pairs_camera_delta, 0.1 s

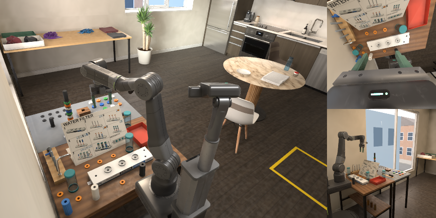R -355 -33 1219, -4 87 50, 87 -22 44, 81. Base. Camera 1141, 8 -83 -56

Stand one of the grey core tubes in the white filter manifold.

position x=-58 y=+39 z=-9 rotation rx=-2.2 ry=+1.9 rz=+0.4 grip=-9 | base forward=+0 left=+0 turn_left=+0.0
